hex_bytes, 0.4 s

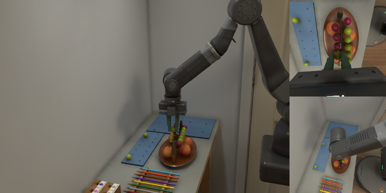R 94 577 1182, 0 100 0, 97 0 -26, 20. Camera 703, -2 34 94, 100 5 0

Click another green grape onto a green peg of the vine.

80180588E800800800FF3
